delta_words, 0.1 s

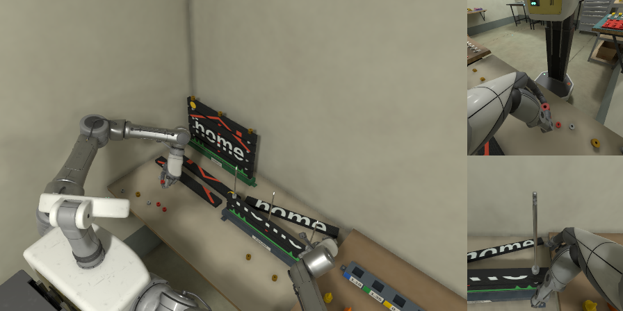R 344 1089 688, -24 87 44, 88 0 47, 104, tips 9 -10 133, 25 112 135, 7 113 135, -11 113 131. L -267 1106 1009, -47 88 3, -25 -17 95, 5, tips 17 -36 122, 19 -66 124, 7 -48 70, -11 -46 63. Base. Camera 1270, 3 68 74, 100 -4 0

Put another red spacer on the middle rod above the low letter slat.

R down 1t500500500i500501500m500500500r500500500 L right 32 up 22 near 21 tipaway 1 ccw 12 tipright 2 close 5t500495499i501505498m500500500r500500500 B500500500
